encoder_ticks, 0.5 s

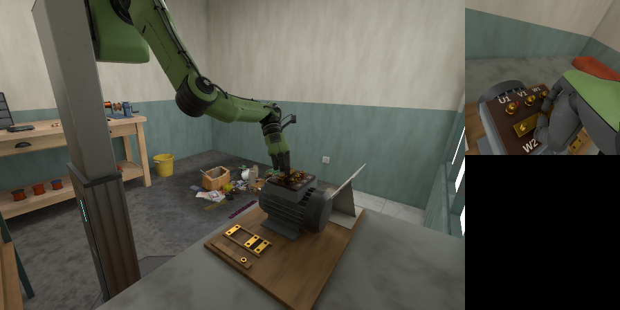R joints -3 37 80 -103 139, 299 -545 188, 6 -24 -97, -79 -61 10, 2, tips 17 34 106, 18 58 108, 7 45 63, -10 43 56. Torso joints 943. Base. Camera -271 -861 469, 68 66 -32, 70 -72 -1
2019,2474,2964,872,3629,2,17,34,106,18,58,108,7,45,63,-10,43,56,943,0,0,2048

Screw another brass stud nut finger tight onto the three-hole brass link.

2067,2458,2909,831,3747,3,17,33,106,18,59,108,7,45,62,-10,43,56,944,0,0,2048
